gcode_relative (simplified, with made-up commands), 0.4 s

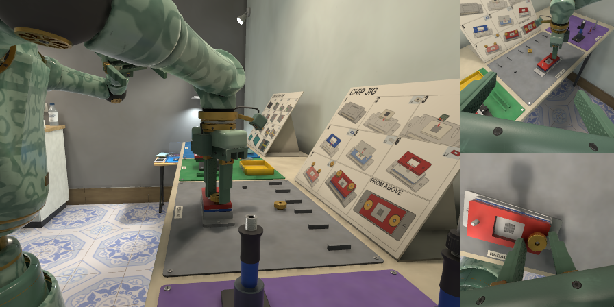R 468 -342 51, 0 0 -100, 21 -98 0, 33. L 399 -8 280, 38 -78 -50, -93 -31 -21, 110. Camera 266 -801 220, 44 88 -18, 90 -44 2

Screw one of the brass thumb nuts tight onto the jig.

T1 G91 G1 X0.3 Y-0.3 Z-0.4 A-0.1 B0.0 C47.1 S32.7
